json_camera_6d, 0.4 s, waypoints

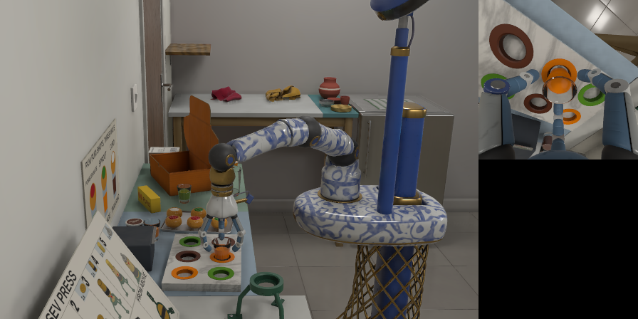R -49 234 1544, -2 96 30, 4 30 -95, 67, tips 0 -42 147, 36 21 147, -36 21 146. Base. Camera 747, 1 -95 -30
{"arm": {"position": [-0.049, 0.234, 1.544], "rotation": [0.999, 0.003, 0.046, 0.043, 0.296, -0.954], "gripper": 0.067, "thumb": [0.000, -0.042, 0.147], "index": [0.036, 0.021, 0.147], "middle": [-0.036, 0.021, 0.146]}, "base": [0.000, 0.000, 0.000]}

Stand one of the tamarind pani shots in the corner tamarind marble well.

{"arm": {"position": [-0.047, 0.158, 1.545], "rotation": [0.999, 0.001, 0.046, 0.043, 0.294, -0.955], "gripper": 0.068, "thumb": [0.000, -0.042, 0.147], "index": [0.037, 0.021, 0.147], "middle": [-0.036, 0.021, 0.146]}, "base": [0.000, 0.000, 0.000]}
